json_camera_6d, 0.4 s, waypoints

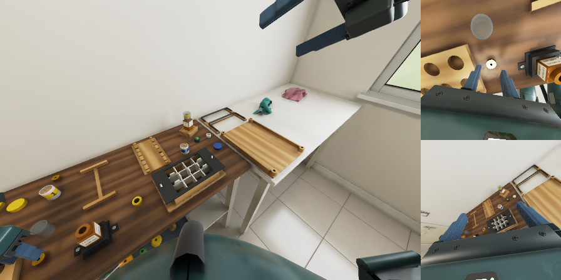R 136 -184 245, -57 -3 82, 82 3 57, 110. L -459 285 343, 0 76 65, 99 -9 11, 42. Base. Camera 501, 0 -76 -66
{"right": {"position": [0.136, -0.184, 0.245], "rotation": [0.037, -0.999, -0.006, 0.820, 0.027, 0.571], "gripper": 0.110}, "left": {"position": [-0.459, 0.285, 0.343], "rotation": [-0.146, -0.643, 0.752, 0.989, -0.094, 0.112], "gripper": 0.042}, "base": [0.000, 0.000, 0.000]}

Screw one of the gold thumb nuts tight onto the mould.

{"right": {"position": [0.136, -0.184, 0.245], "rotation": [0.037, -0.999, -0.006, 0.821, 0.027, 0.571], "gripper": 0.110}, "left": {"position": [-0.459, 0.315, 0.372], "rotation": [-0.155, -0.641, 0.752, 0.988, -0.100, 0.118], "gripper": 0.042}, "base": [0.000, 0.000, 0.000]}
